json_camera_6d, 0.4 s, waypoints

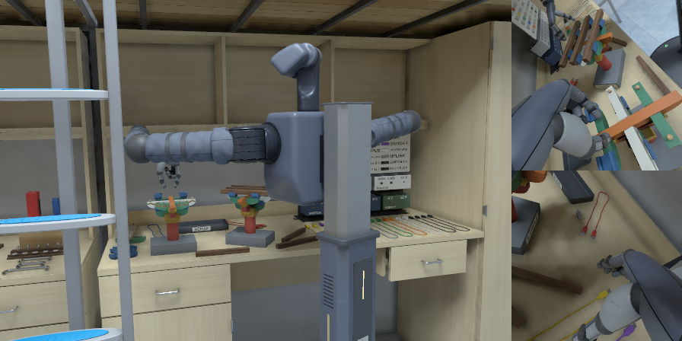R 243 115 1792, -4 99 -15, -77 7 64, 96, tips 15 -12 123, 21 106 124, 4 106 125, -13 107 122, -28 104 102. L -330 54 1595, 2 99 11, -97 5 -26, 13, tips 15 -27 125, 15 -66 126, 7 -43 75, -10 -41 66, -21 -39 60. Base. Camera 478, -2 -99 -11
{"right": {"position": [0.243, 0.115, 1.792], "rotation": [-0.640, -0.146, -0.754, -0.767, 0.067, 0.638], "gripper": 0.096, "thumb": [0.015, -0.012, 0.123], "index": [0.021, 0.106, 0.124], "middle": [0.004, 0.106, 0.125], "ring": [-0.013, 0.107, 0.122], "little": [-0.028, 0.104, 0.102]}, "left": {"position": [-0.330, 0.054, 1.595], "rotation": [0.261, 0.106, -0.959, -0.965, 0.046, -0.257], "gripper": 0.013, "thumb": [0.015, -0.027, 0.125], "index": [0.015, -0.066, 0.126], "middle": [0.007, -0.043, 0.075], "ring": [-0.010, -0.041, 0.066], "little": [-0.021, -0.039, 0.060]}, "base": [0.000, 0.000, 0.000]}

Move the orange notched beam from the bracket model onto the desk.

{"right": {"position": [0.243, 0.115, 1.791], "rotation": [-0.640, -0.146, -0.754, -0.767, 0.067, 0.638], "gripper": 0.096, "thumb": [0.015, -0.012, 0.123], "index": [0.021, 0.106, 0.124], "middle": [0.004, 0.106, 0.125], "ring": [-0.013, 0.107, 0.122], "little": [-0.028, 0.104, 0.102]}, "left": {"position": [-0.325, 0.093, 1.598], "rotation": [0.244, 0.107, -0.964, -0.970, 0.044, -0.241], "gripper": 0.013, "thumb": [0.015, -0.027, 0.125], "index": [0.015, -0.066, 0.126], "middle": [0.006, -0.044, 0.074], "ring": [-0.010, -0.041, 0.065], "little": [-0.020, -0.039, 0.060]}, "base": [0.000, 0.000, 0.000]}
